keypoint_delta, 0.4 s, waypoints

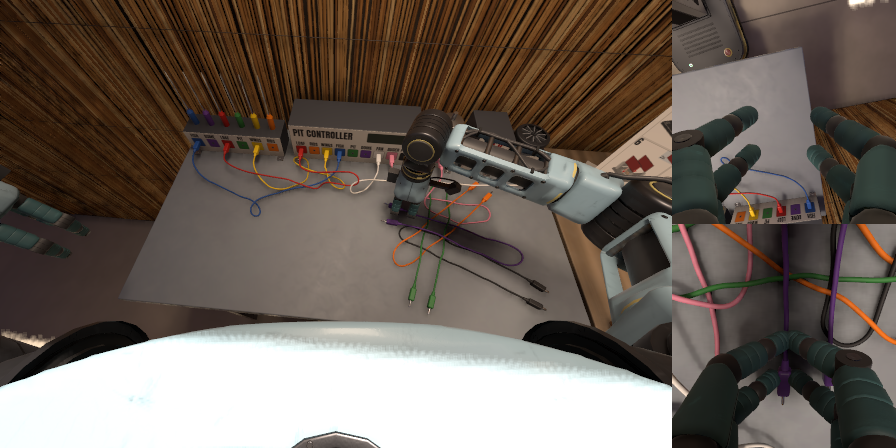R 169 521 308, 7 100 -3, -36 0 -93, 0, tips 19 -1 130, 19 7 131, -19 10 130, -19 -10 130. L -416 329 149, 0 100 0, -95 0 30, 41, tips 18 28 131, 19 -28 131, -19 -28 131, -19 28 131. Base. Head 0 63. Camera 542, 0 89 45, 100 0 0

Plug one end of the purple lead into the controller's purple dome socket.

R484440511498500494486500502t500536467i500452445m500453452r500546452 L499500500497500501506500499t500500501i500499500m500500500r500501500 B500500500
